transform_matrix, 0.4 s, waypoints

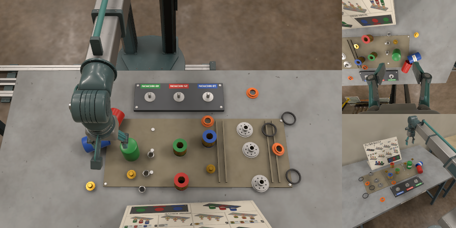R 849 -14 292, 0 0 -100, 0 -100 0, 67. Base. Camera 1167 167 1167, -42 -2 -91, 0 100 -2
matrix: 1.000 -0.001 0.000 0.849 -0.001 -1.000 -0.004 -0.014 0.000 0.004 -1.000 0.292; gripper: 0.067
base: 0.000 0.000 0.000

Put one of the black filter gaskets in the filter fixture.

matrix: 1.000 0.000 0.000 0.805 0.000 -1.000 0.000 0.132 0.000 0.000 -1.000 0.237
